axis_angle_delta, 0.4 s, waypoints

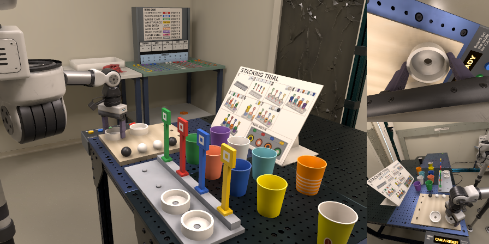R 527 426 34, 0 0 -100, -50 86 0, 75. Base. Camera 214 -676 492, 47 81 -35, 87 -49 1

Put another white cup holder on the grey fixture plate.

position: 0.1 -14.5 5.4; rotation: 0.83 -0.56 -0.01 0.1; gripper: 6.9
base: 0.0 0.0 0.0
